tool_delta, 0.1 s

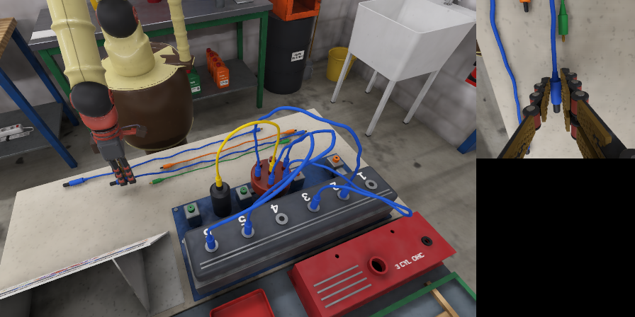R -353 607 454, -7 100 -4, 35 -1 -94, 15. Base. Camera 659, -2 76 65, 100 2 0

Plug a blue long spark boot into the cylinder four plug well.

R508512448501506502485 B500500500
